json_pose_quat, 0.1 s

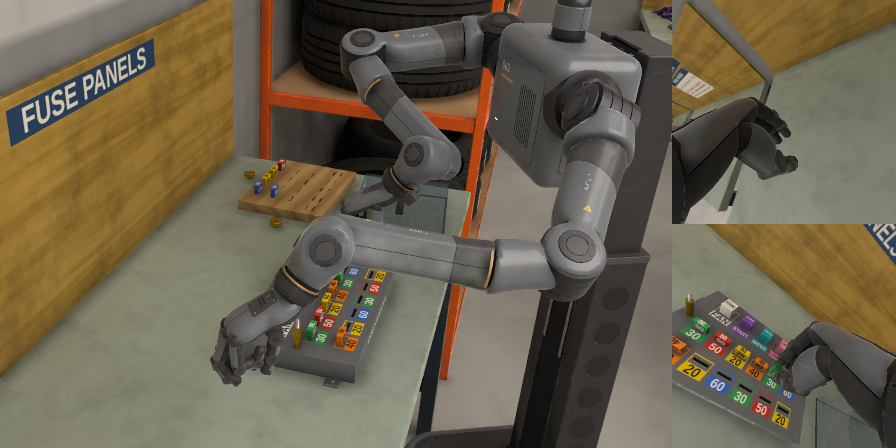R 430 61 149, 1 0 -100, 90 -43 1, 3, tips 17 37 123, 24 56 125, 6 56 124, -14 43 57. L 668 437 168, -1 1 -100, -98 -17 1, 30, tips 17 -24 124, 26 -70 125, 6 -70 124, -13 -40 67. Base. Camera 740 1327 872, -18 -87 -46, -98 18 5
{"right": {"position": [0.430, 0.061, 0.149], "rotation": [0.002, 0.846, 0.532, 0.002], "gripper": 0.003, "thumb": [0.017, 0.037, 0.123], "index": [0.024, 0.056, 0.125], "middle": [0.006, 0.056, 0.124], "ring": [-0.014, 0.043, 0.057]}, "left": {"position": [0.668, 0.437, 0.168], "rotation": [0.002, -0.766, 0.642, 0.009], "gripper": 0.030, "thumb": [0.017, -0.024, 0.124], "index": [0.026, -0.070, 0.125], "middle": [0.006, -0.070, 0.124], "ring": [-0.013, -0.040, 0.067]}, "base": [0.000, 0.000, 0.000]}

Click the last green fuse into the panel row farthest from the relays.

{"right": {"position": [0.426, 0.081, 0.115], "rotation": [0.002, 0.845, 0.535, 0.003], "gripper": 0.000, "thumb": [0.024, 0.075, 0.101], "index": [0.022, 0.033, 0.114], "middle": [0.006, 0.036, 0.113], "ring": [-0.013, 0.043, 0.057]}, "left": {"position": [0.667, 0.437, 0.168], "gripper": 0.031, "thumb": [0.017, -0.023, 0.124], "index": [0.025, -0.071, 0.125]}}
